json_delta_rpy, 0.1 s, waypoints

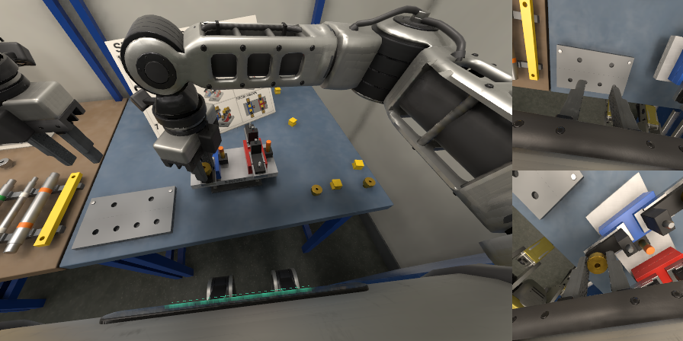R 335 77 133, 1 0 -100, 94 -34 1, 26. L 344 284 187, 0 0 -100, 2 -100 0, 36. Base. Head -6 54. Camera 113 -7 425, 58 -6 -81, -10 -100 0

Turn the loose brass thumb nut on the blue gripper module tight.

{"right": {"position": {"x": -0.3, "y": 0.1, "z": -0.4}, "rotation": {"roll": 0.2, "pitch": 0.6, "yaw": -28.4}, "grip": 0.00}, "left": {"position": {"x": 0.3, "y": -0.2, "z": 0.4}}, "head": {"pan": 0.0, "tilt": -0.2}}
